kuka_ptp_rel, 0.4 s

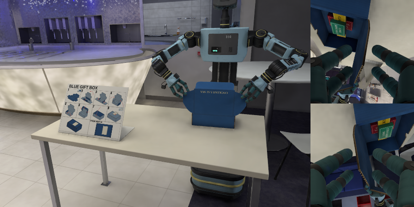R joints 51 45 -51 79 103 -78 -150, 528 -165 198, -3 69 -73, -98 12 15, 27, tips 19 -21 131, 19 23 131, -19 23 131, -19 -22 131. L joints 48 55 -54 91 105 -67 -141, 509 172 197, 6 -68 -73, 96 24 -14, 27, tips 19 21 131, 19 -22 131, -19 -22 131, -19 23 131. Torso joints 767. Base. Camera 1896 192 612, -88 -35 -32, -36 93 -4

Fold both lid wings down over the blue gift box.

R: PTP_REL {A1 0.27, A2 -0.81, A3 -0.38, A4 -0.68, A5 -0.62, A6 -0.09, A7 -0.01}
R: GRIP(14.1)
R: SET_thumb({thumb_x 0.0, thumb_y 5.8, thumb_z 0.0})
R: SET_index({index_x 0.0, index_y -4.3, index_z -0.1})
R: SET_middle({middle_x 0.0, middle_y -3.1, middle_z 0.0})
R: SET_ring({ring_x 0.0, ring_y 3.8, ring_z 0.0})
L: PTP_REL {A1 -0.27, A2 -0.31, A3 -0.12, A4 0.01, A5 -0.37, A6 0.47, A7 0.21}
L: GRIP(12.3)
L: SET_thumb({thumb_x 0.0, thumb_y -5.8, thumb_z 0.0})
L: SET_index({index_x 0.0, index_y 5.4, index_z 0.0})
L: SET_middle({middle_x 0.0, middle_y 5.3, middle_z 0.0})
L: SET_ring({ring_x 0.0, ring_y -4.0, ring_z 0.0})
